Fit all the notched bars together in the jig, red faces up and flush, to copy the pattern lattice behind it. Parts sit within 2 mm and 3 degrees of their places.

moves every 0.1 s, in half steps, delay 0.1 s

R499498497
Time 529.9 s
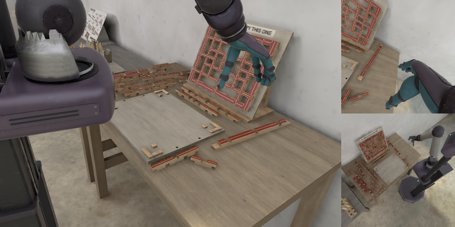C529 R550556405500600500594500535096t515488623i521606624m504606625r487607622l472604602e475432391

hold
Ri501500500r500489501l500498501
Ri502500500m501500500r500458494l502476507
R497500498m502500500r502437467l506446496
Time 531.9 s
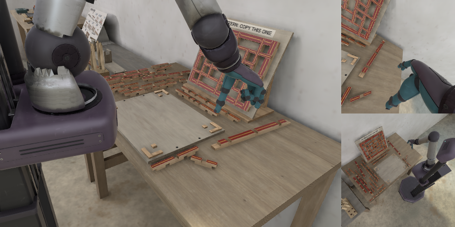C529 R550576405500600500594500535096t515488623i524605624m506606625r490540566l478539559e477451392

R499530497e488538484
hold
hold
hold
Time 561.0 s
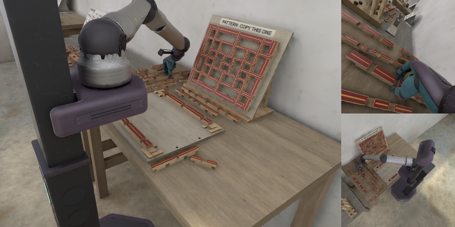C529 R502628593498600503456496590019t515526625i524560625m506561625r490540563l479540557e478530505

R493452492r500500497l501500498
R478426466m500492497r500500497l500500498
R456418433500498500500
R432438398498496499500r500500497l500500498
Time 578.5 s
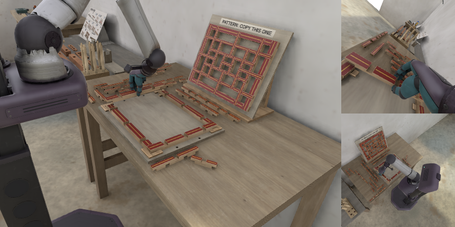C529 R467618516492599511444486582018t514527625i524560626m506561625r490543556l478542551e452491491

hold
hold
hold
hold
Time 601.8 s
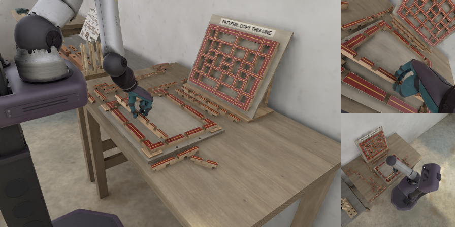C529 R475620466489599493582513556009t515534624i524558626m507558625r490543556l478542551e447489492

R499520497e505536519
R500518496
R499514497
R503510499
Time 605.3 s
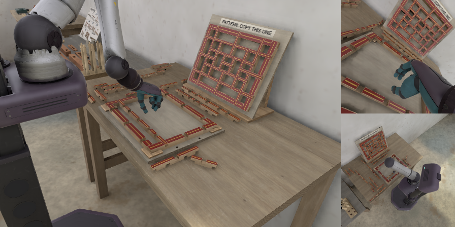C529 R491616478508600506582490556022t515528625i524566626m507565626r490541561l479539555e445491494

R634496596505500491500l500500503e525508493
R634498596506500490500e532518497
R632498595506500490500r500501501e537528500
R634498596508500491500r500501501l500500501e541534501
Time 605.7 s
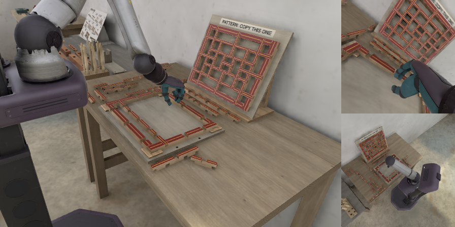C529 R514615495512599508582485556022t515528625i523565626m507565626r490539565l478539559e450493493

R631500594507500492500r500501501
R624504590505500491500
R608510576505500491500
R582516559504500493500
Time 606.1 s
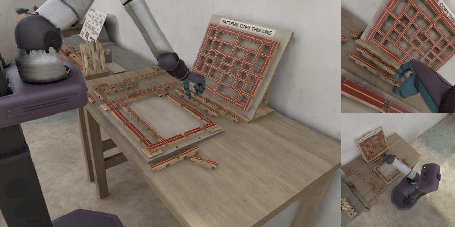C529 R536616511517598511581480555022t515528625i523565626m507565626r490540566l478539560e459500492

R552516537
R527512518
hold
hold
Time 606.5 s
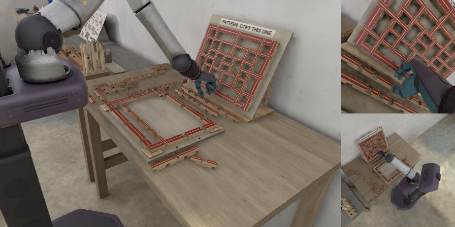C529 R546618517519597513580477555022t515528625i523565626m507565626r490540566l478539560e462504492

R499502497501500498500
hold
hold
hold
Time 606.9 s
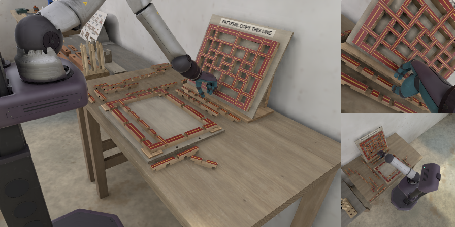C529 R546619517520597513580477555022t515528625i523565626m507565626r490540566l478539560e462505493

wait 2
R498514499
R497530501
R499540502e503544518
R500540500
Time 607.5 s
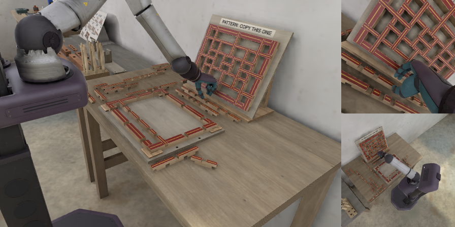C529 R545621517520597513580477555022t515528625i523565626m507565626r490540566l478539560e462507494

R499532497
R499522497
R499512497
Rt500507500i500494500m499494500
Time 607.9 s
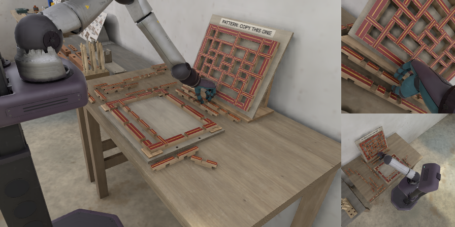C529 R546627518520597513580477555022t515528625i523565626m507565626r490540566l478539560e463513496

hold
Rt500507499i500493499m500494499
Rt500501499i500493499m500499499
Rt501506498i500497499m500497499
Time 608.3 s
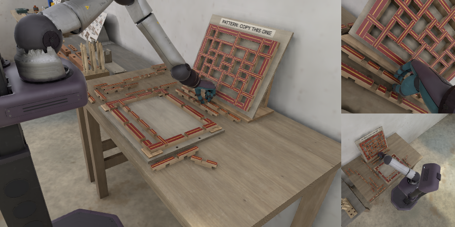C529 R545627518520597513580477555011t515533625i524560626m506560626r490540566l478539560e463513496

Rt501514496i499495498m500494498r500500498l501500498
Rt502522493i498492497m499491497r500500497
Rt502522492i498490496m499491495l501500497
R498496499m499490495r500500497
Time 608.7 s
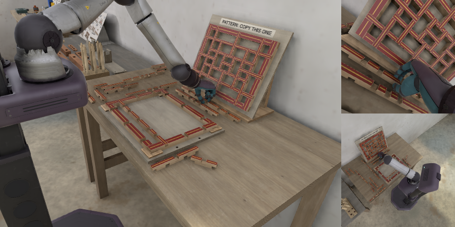C529 R545628518520597513580477555009t515535624i524559626m506559626r490540563l479539558e463513496

R499476497r500500497l501500498
R498452496503500499500r500500497l500500498
R480426486504500498500r500500497l500500498
R456416472505500496500
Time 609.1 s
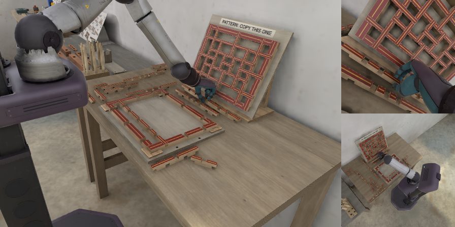C529 R545623518520597514580476555009t515535624i524559625m506559625r490540560l479539555e462508495

R421434452505500491500m500491496r500501497l500501498e438442508
R396460436507500488500e427468523
R380484424508500486500e428492533
R375496421510500487500r499501499l500501498e437508533
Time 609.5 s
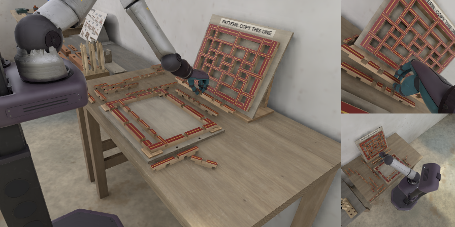C529 R532613510525595517579470554009t515535624i524559625m506559625r491541557l479540553e450500497

R381506422509500489500e449522533
R393516429507500488500
R416522445505500491500r500502499l500501500
R442524460504500493500
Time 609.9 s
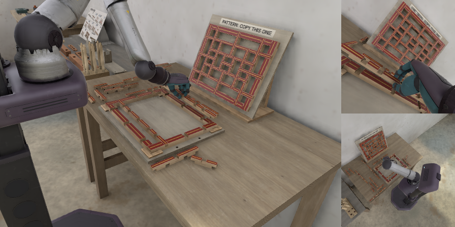C529 R513614498531592521576462552009t515535624i524559625m506559625r490542556l478541551e443504502

R467518477
R485510487
R494506494
hold
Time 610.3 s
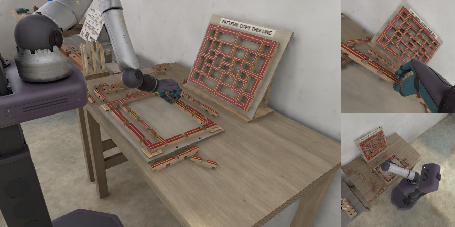C529 R508617495534591523575460552009t515535624i524559625m506559625r490543556l478542551e443508504

hold
hold
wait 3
R503506499494500506500
R506514501487502511500
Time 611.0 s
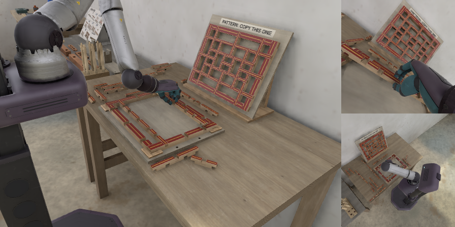C529 R508618495533592522576460552009t515535624i524559625m506559625r490543556l478542551e443508504

R506518501487502511500
R503518499
R499516497
R498514496
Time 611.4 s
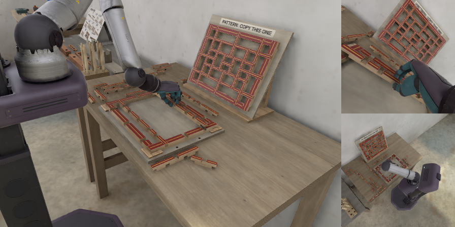C529 R508621495529594516578467553009t515535624i524559625m506559625r490543556l478542551e443508504

R498508496
R496504495
R494500494
R492500493499500502500
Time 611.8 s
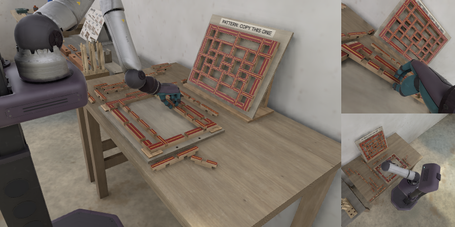C529 R508622495528594516578467553009t515535624i524559625m506559625r490543556l478542551e443509504

R498500496493500512500
R504502500485500522500
R508504502484500523500
R506506501486500520500
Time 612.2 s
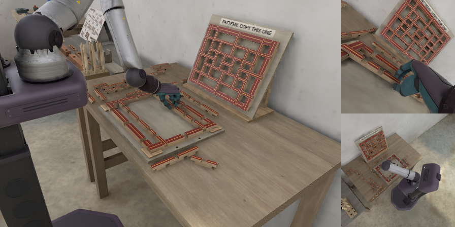C529 R507623494521597512580476555009t515535624i524559625m506559625r490543556l478542551e445504501

R504506500490500513500
R503506499
hold
R499502497t502516495i499493498m500493497
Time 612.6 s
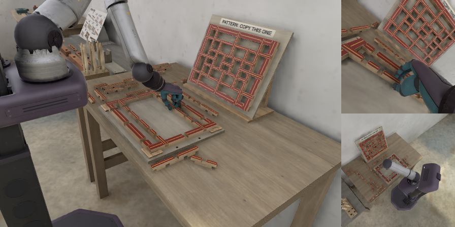C529 R508625495514599506582485556009t515535624i524559625m506559625r490543556l478542551e447501500

Rt501505498i500497499m500498499
Rt500499500i500501500m500501500
Rt500497500i500503500m500503500
Rt500496500i500504500m500504500
hold
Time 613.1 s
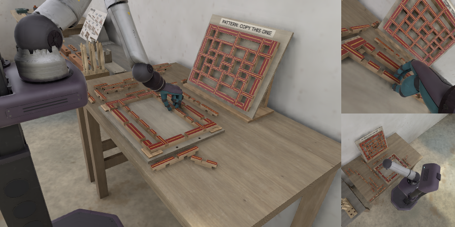C529 R508625495514599506582485556015t515532624i524562625m507562625r490543556l478542551e447501500

hold
Rt500498500
hold
Rt500498500
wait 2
R499478497t500497500i500501500m500501500r500498504l501498503e490482494
R503456502i500502500r500499503l500499503e487460483
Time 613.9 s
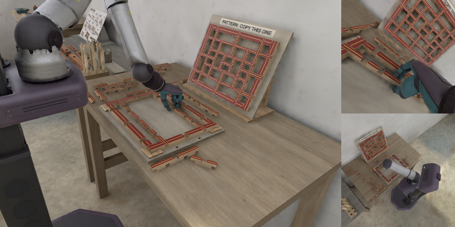C529 R508625495514599506582485556019t515529624i524563625m507564625r490543556l478542551e446501500

R529444521501500503500t500499500m500501500r500498506l500499504e496444470
R556450544499500506500r500499504
R588466564497500510500t500501500r500500504
R601482577496498511500r500500502l500500502
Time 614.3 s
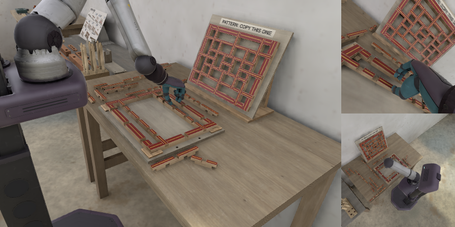C529 R513617499512599506582487556023t515527624i524565625m507565625r490541562l478540556e448492494

R604496576494498510500r500500502
R595506568494500510500r500500502l500500502
R574512552496500507500r500500502
R552516534499500506500r500499501
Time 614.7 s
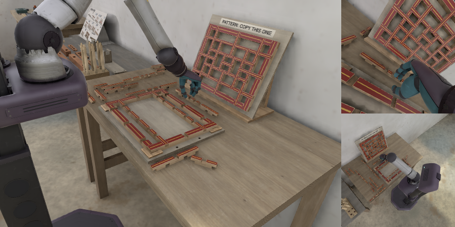C529 R529617512505600502582495557022t515528624i524565625m507565625r490541565l478540558e462492485

R527514518r500499501l501499501
Rl501499502
R502502501l501499501
hold
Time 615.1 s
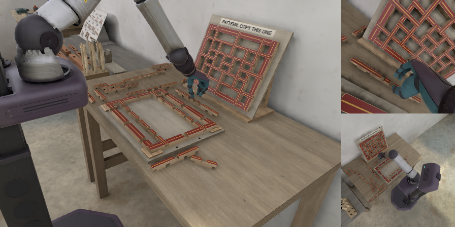C529 R534619515503600502582497557022t515528624i524565625m507565625r490540566l479539559e466494483

hold
R499518497501500498500
R498536499e493540533
R498548499
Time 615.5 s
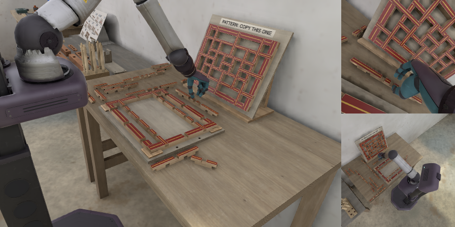C529 R534621515503600502582496557022t515528624i524565625m507565625r490540566l479539559e466495484

R498544499
R499534497
R499524497
hold
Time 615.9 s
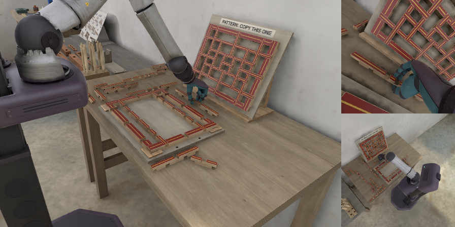C529 R534628516503600503582496557022t515528624i524565625m507565625r490540566l479539559e466503489

Rt500504500i500495500m500495500
hold
Rt500504500i500495500m500495500
Rt500505500i500495500m500495500
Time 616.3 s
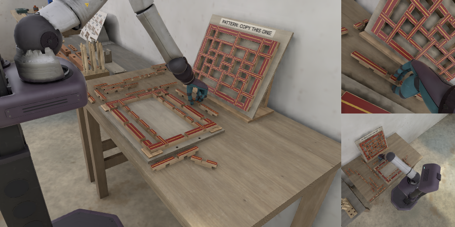C529 R534628516503600502582496557017t515529624i524560625m507560625r490540566l479539559e466503489

Ri500495500m500495500
Rt500506500i500494500m500494500
Rt500507500i500494500m500494500
Rt500505499i499498499m500499499
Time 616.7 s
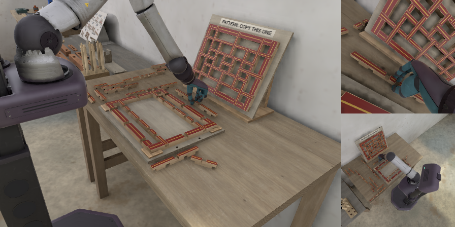C529 R534628516503600502582496557011t515529625i524556626m507555626r490540566l479539559e466503489

R499510497t501510497i498497498m499498498r500500499l500500499
Rt501515495i498496497m499496496r500500497l500500497
R499504497t501517495i499495498m499494497
R501480498i499495498r500500497l501501497
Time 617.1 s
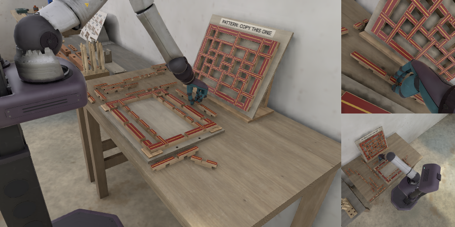C529 R534628516503600502582496557010t515530625i523555625m506554625r490540564l479539557e466503489

R500452493501496498500i499494498m500495498r500500497
R493430473500478500500r500500497l501501498
R480426447496456502500r500500497l500500498e545416394
R474442421495438504500e561428374
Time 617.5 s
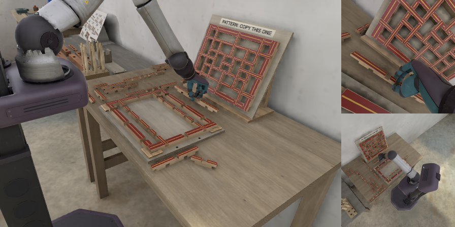C529 R533620512503600502576497565009t515531625i524555625m507555625r490540560l479540554e469494480

R467464405495428504500r500501497l500500498e556450382
R463482396494424506500e546472404
R459494391493422508500
R455498389492422507500r499501499l500501499
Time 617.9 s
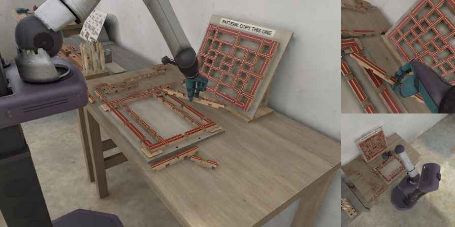C529 R528615497501600499543501591009t515531625i524555625m507555625r490541558l479540552e476487464

R456498387490422506500
R456498387491422504500
R458500388492422502500r500501499l500501499
R458500388490422501500
